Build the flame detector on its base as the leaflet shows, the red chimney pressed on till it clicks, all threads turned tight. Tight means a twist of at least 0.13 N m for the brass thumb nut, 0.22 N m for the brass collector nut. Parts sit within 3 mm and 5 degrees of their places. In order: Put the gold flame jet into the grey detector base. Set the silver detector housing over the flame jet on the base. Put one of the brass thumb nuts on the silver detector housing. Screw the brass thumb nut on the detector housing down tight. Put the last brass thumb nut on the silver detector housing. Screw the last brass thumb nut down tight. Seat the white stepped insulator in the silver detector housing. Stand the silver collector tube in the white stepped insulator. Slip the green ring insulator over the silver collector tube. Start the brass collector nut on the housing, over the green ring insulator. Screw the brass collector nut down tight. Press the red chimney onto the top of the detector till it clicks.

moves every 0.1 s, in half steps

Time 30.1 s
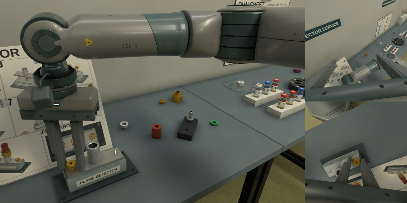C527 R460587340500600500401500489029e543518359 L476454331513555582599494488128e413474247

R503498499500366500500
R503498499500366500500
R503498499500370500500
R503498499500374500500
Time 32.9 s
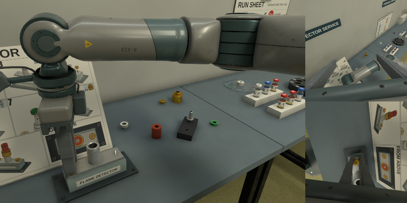C527 R459587340500600500486500599018e543522358 L476454331513555582599494488128e413474247

R506498501500642500500
R506498501500642500500
R507498499500642500500
R507498499500642500500e495522493
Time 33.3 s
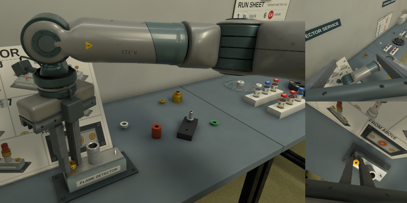C527 R459587340499600500564500576018e543525358 L476454331513555582599494488128e413474247

R505498498498642499500
R505496498498642499500
R505496498498644499500
R505496498500642500500
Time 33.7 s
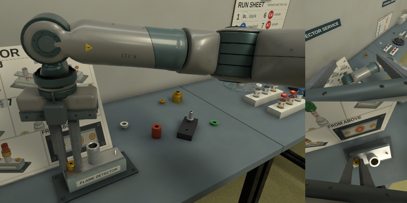C527 R459587341500600500599500513018e543528357 L476454332513555582599494488128e413474247

R505496498500618500500
R505496498500572500500
hold
hold
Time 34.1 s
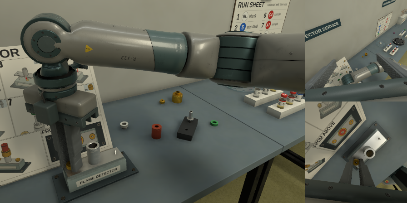C527 R459587341500600500592500461018e543531356 L476454332513555582599494488128e413474247

hold
hold
R504496497500546500500e495514493
R504496497500586500500
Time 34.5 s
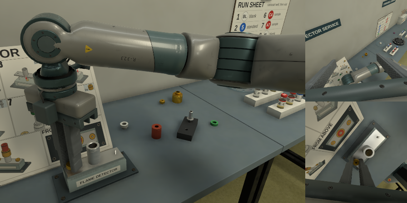C527 R459587341500600500586500450018e543531356 L476454332513555582599494488128e413474247

R504496497500582500500
R503496499500548500500
hold
hold
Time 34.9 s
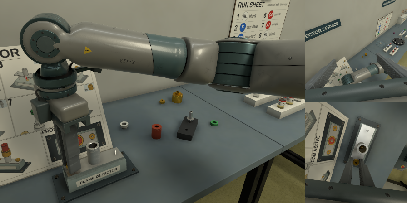C527 R460587340500600500568500427018e542533355 L476454331513555582599494488128e413474247

hold
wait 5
R503494499500500500510
hold
hold
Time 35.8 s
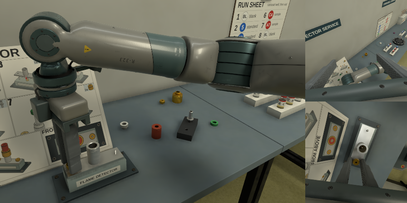C527 R459587340500600500568500427028e542533355 L476454331513555582599494488128e413474247

hold
R503500499500474500500
R503500499500428500500
R503500499500388500500
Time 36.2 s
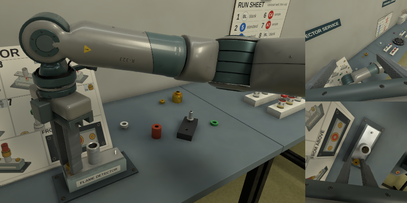C527 R459587340500600500583500444028e542532355 L476454331513555582599494488128e413474247

R503498499500366500500
R504498500500360500500
R504498500500358500500
R504498500500358500500
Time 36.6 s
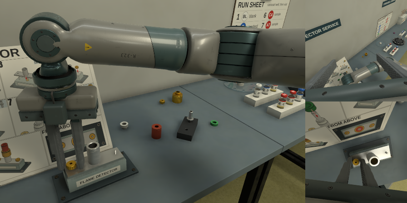C527 R460587341500600501597500523028e543528357 L476454331513555582599494488128e413474247

R503498499498358499500
R503498499498358499500
R503498499500356500500
R504498497499356502500
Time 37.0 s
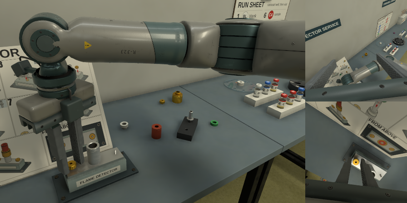C527 R460587340500600500547500588028e543525357 L476454331513555582599494488128e413474247

R503498499499356502500
R503496499499358502500
R503498499500358500500
R503498499500358500500
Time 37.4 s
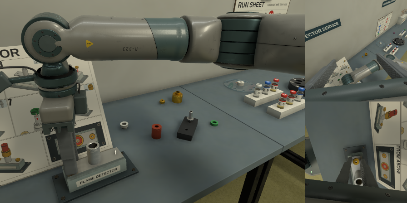C527 R460587341500600500465500594028e543522358 L476454331513555582599494488128e413474247

R503498499500358500500
R501498498500358500500
R503498499500358500500
R503498499500356500500
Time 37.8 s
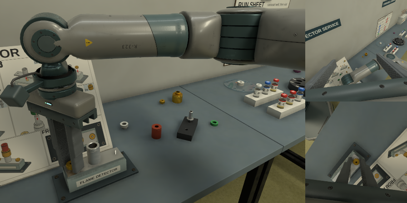C527 R460587340500600500407500536028e543519358 L476454331513555582599494488128e413474247

R503498499500356500500
R503496499500358500500
R503496499500358500500
R503498499500358500500
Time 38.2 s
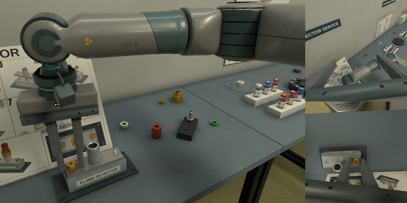C527 R460587340500600500411500454028e543517359 L476454331513555582599494488128e413474247

R503498499500356500500
R503498499500358500500
R503498499500358500500
R503498499500382500500
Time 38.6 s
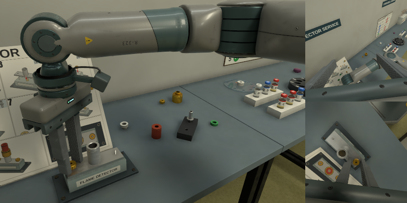C527 R460587340500600500475500403028e543516359 L476454331513555582599494488128e413474247

R503498499500426500500
R503498499500468500472
hold
hold
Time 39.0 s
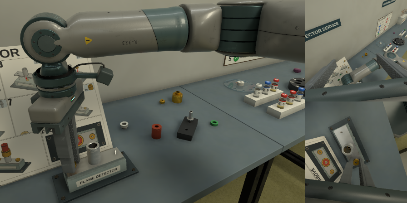C527 R460587340500600500497500400018e543515359 L476454331513555582599494488128e413474247

hold
R503498499500526500500
R503498499500570500500e499514497
R503498499500610500500
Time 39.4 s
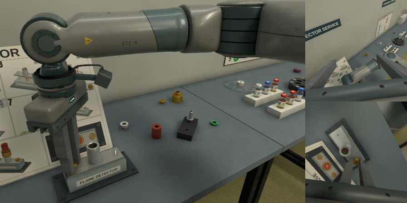C527 R460587340500600500475500403018e543516359 L476454331513555582599494488128e413474247

R503498499500632500500
R503498499500640500500
R504498500500642500500
R504498502500642500500
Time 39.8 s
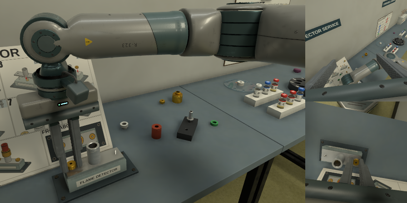C527 R459587340500600500412500453018e543518359 L476454331513555582599494488128e413474247

R504498502500640500500
R504498502500640500500
R504498500500640500500
R504498500500642500500
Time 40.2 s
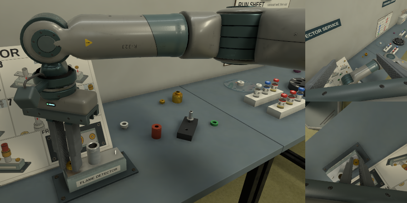C527 R459587340500600500406500533018e543519359 L476454331513555582599494488128e413474247

R504498500500642500500
R504498500500642500500
R504498500500640500500
R504498500500640500500e497524494
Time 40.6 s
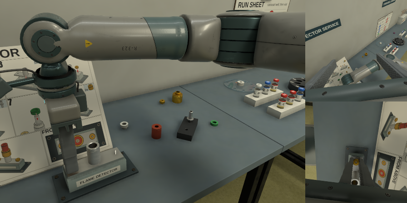C527 R459587340500600500461500592018e543521358 L476454331513555582599494488128e413474247

R504498500500642500500
R504496500500642500500
R504496500500642500500
R505496498500640500500
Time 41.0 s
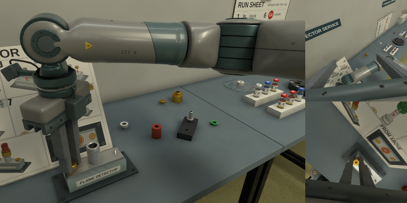C527 R459587340500600500543500590018e543525358 L476454332513555582599494488128e413474247

R505496498500640500500
R505496498500640500500
R505496498500642500500
R505496498500642500500
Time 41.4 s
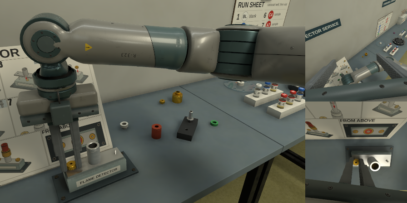C527 R459587340500600500596500529018e543527357 L476454332513555582599494488128e413474247

R505496498500642500500
R505496498500644500500
R505496498500646500500
R504496497500648500500
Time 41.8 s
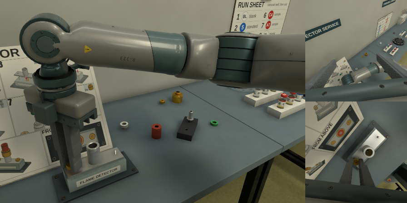C527 R459587340500600500585500447018e543531356 L476454332513555582599494488128e413474247

R503496499500626500500
R503496499499580502500
hold
hold
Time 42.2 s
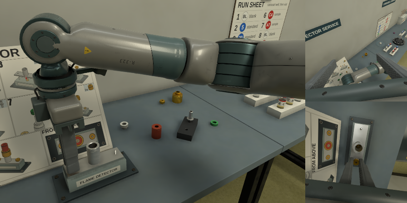C527 R459587340500600500552500415018e542534355 L476454331513555582599494488128e413474247

R503496499500502500500
hold
hold
R503496499500500500510
hold
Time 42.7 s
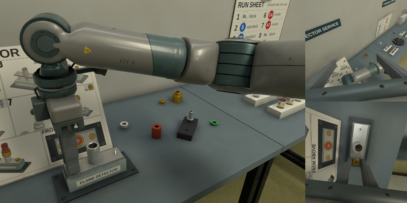C527 R459587340500600500552500415028e542534355 L476454331513555582599494488128e413474247

hold
hold
R503498499500478500500
R503498499500434500500
R503498499500392500500
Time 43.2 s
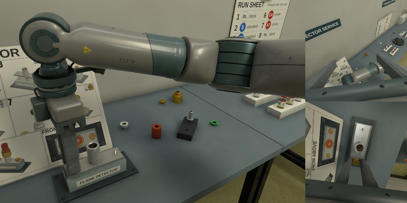C527 R459587340500600500563500422028e542533355 L476454331513555582599494488128e413474247

R504498500500368500500
R504498500500360500500
R504498500500358500500
R503498499499358502500
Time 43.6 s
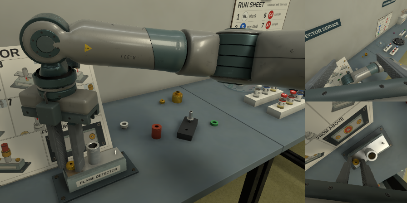C527 R460587340500600500600500491028e543529356 L476454331513555582599494488128e413474247

R503498499499358502500
R503498499500356500500
R503496499500356500500
R503496499500356500500e497488501
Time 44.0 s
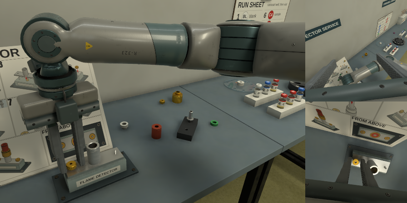C527 R460587340500600500573500568028e543525357 L476454332513555582599494488128e413474247

R503498499500358500500
R503498499500358500500
R503498499500358500500
R503498499500358500500
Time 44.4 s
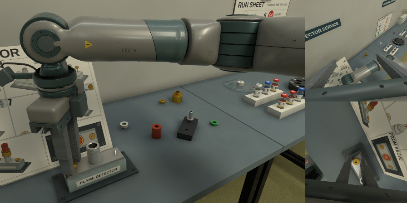C527 R460587340500600500497500600028e543523358 L476454332513555582599494488128e413474247

R503498499500358500500
R503498499498358499500
R503498499498356499500
R503496499498356499500
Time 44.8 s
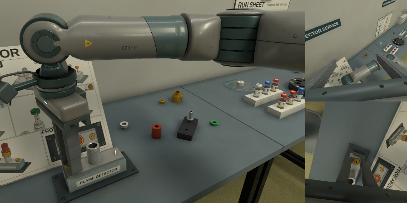C527 R460587340501600500423500564028e543520358 L476454331513555582599494488128e413474247

R503496499499358502500
R503498499500358500500
R503498499500358500500
R503498499500356500500
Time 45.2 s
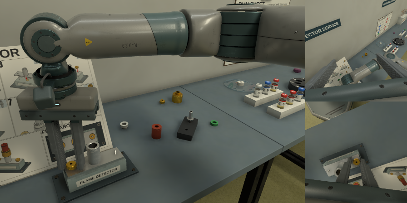C527 R460587340500600500401500485028e543518359 L476454331513555582599494488128e413474247

R503498499500358500500
R503498499500358500500
R503498499500358500500
R503498499500378500500
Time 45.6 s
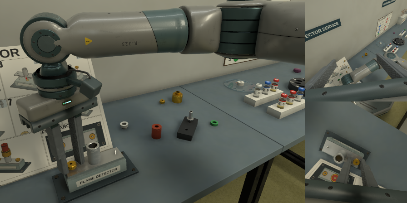C527 R460587340500600500445500416028e543516359 L476454331513555582599494488128e413474247

R503498499500422500500
R503498499500464500472
hold
hold
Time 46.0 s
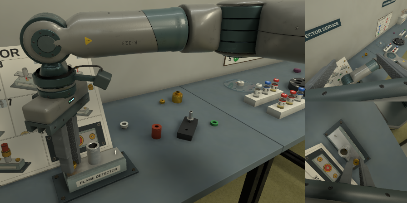C527 R460587340500600500477500403018e543516359 L476454331513555582599494488128e413474247

hold
R503498499500522500500
R503498499500566500500
R503498499500610500500
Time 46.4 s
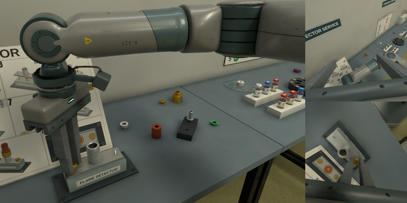C527 R460587340500600500465500406018e543516359 L476454331513555582599494488128e413474247

R503498499500634500500e497516496
R502498501500640500500
R504498502500642500500
R504498502500642500500
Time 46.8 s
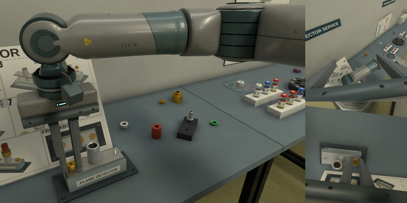C527 R459587340500600500408500460018e542518358 L476454331513555582599494488128e413474247

R504498502500644500500
R504498502500644500500
R504498502500644500500
R504498500500644500500
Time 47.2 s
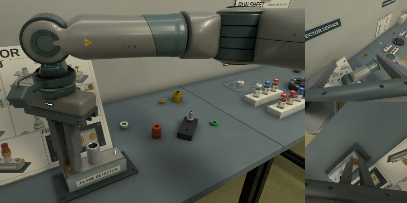C527 R459587340500600500410500543018e543519358 L476454331513555582599494488128e413474247

R504498500500642500500
R504498500500642500500
R506498501500642500500e496520495
R506498501501644498500
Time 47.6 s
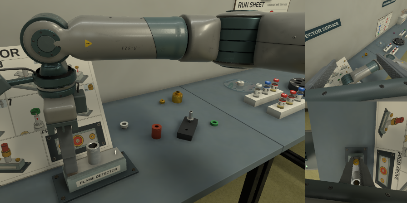C527 R459587340500600500472500596018e543521358 L476454332513555582599494488128e413474247

R506498501501644498500
R504496500500644500500
R505496498500642500500
R505496498500642500500
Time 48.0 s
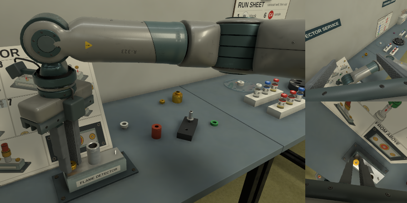C527 R459587340500600500554500584018e543524358 L476454331513555582599494488128e413474247

R505496498500642500500
R505496498500644500500
R505496498500644500500e496526491
R505496498500644500500
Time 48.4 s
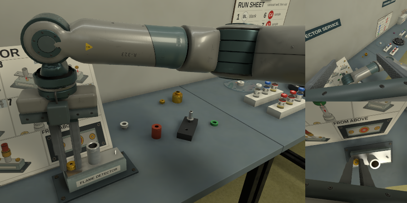C527 R459587341500600500599500516018e543528357 L476454332513555582599494488128e413474247

R505496498500642500500
R504496497500642500500
R504496497500642500500
R504496497500622500500
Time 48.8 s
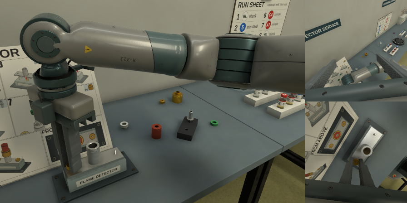C527 R459587340500600501577500437018e543532356 L476454332513555582599494488128e413474247

R503496499500578500500
hold
hold
hold
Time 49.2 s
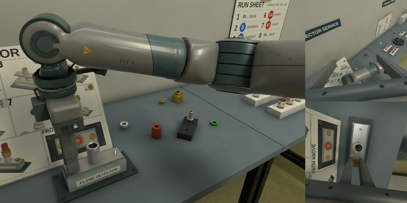C527 R460587340500600500552500414018e542533355 L476454331513555582599494488128e413474247

hold
R503496499500500500510
hold
hold
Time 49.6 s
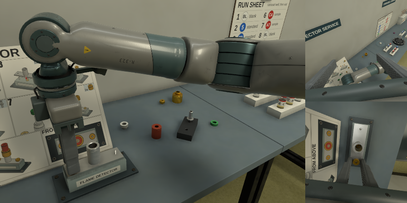C527 R459587340500600500552500414028e542533355 L476454331513555582599494488128e413474247

hold
R503498499500478500500
R503498499500434500500
R503498499500392500500
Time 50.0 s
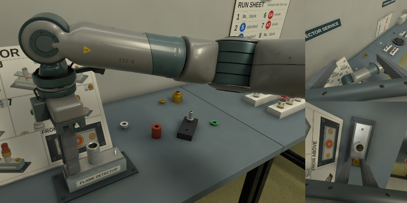C527 R459587340500600500562500422028e542533355 L476454331513555582599494488128e413474247

R503498499499368502500
R504498500500360500500
R504498500500358500500
R504498500500358500500
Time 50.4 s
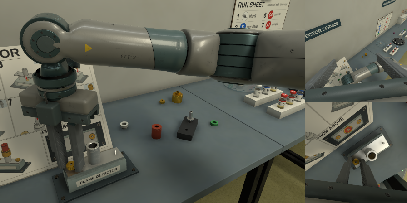C527 R460587340500600500600500490028e543529357 L476454331513555582599494488128e413474247

R503498499500358500500
R503498499498358499500
R503496499500356500500
R503496499499356502500
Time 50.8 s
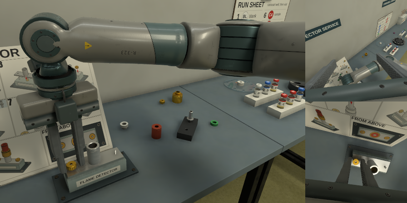C527 R460587340500600500574500568028e543525357 L476454331513555582599494488128e413474247

R503498499499358502500
R503498499500358500500
R503498499500358500500
R503498499500358500500
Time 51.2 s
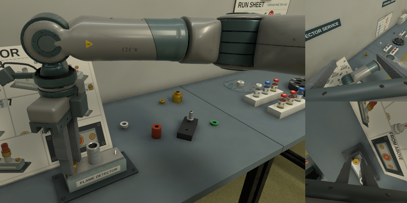C527 R460587340500600500498500600028e543522358 L476454332513555582599494488128e413474247

R503498499500358500500
R503498499500356500500e498496499
R503498499500356500500
R503498499500358500500
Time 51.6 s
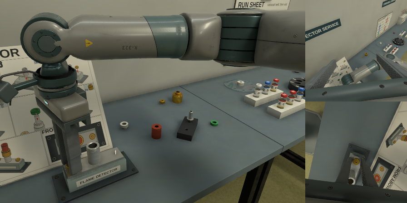C527 R460587340500600500424500565028e543520358 L476454331513555582599494488128e413474247

R503498499500358500500
R503498499500358500500
R503498499500356500500
R503496499500358500500
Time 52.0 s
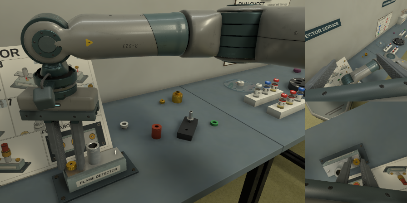C527 R460587340500600500401500486028e543518359 L476454331513555582599494488128e413474247

R503496499500358500500
R503498499500358500500
R503498499500356500500
R503498499500378500500
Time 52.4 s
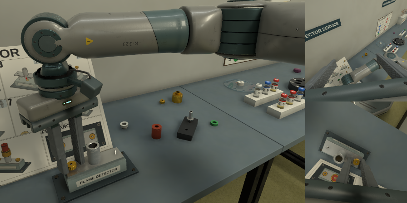C527 R460587340500600500445500417028e543516359 L476454331513555582599494488128e413474247

R503498499500422500500
R503498499500466500472
hold
hold
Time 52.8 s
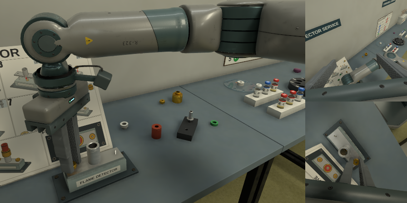C527 R460587340500600500476500403018e543516359 L476454331513555582599494488128e413474247

hold
R503498499500522500500
R503498499500566500500
R503498499500608500500
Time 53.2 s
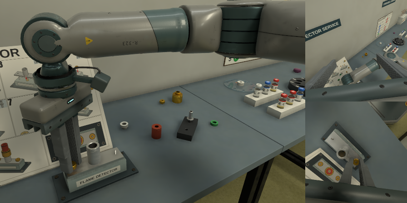C527 R460587340500600500456500410018e543516359 L476454331513555582599494488128e413474247

R502498501500632500500
R502498501500640500500
R504498502500642500500
R504498502500644500500e497518496
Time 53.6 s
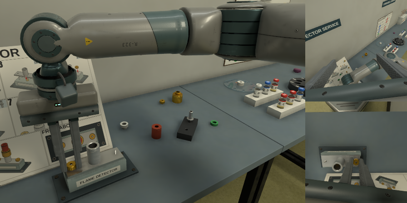C527 R459587340500600500404500471018e543517359 L476454331513555582599494488128e413474247

R504498502500644500500
R504498502500644500500
R504498500500642500500
R504498500501642498500
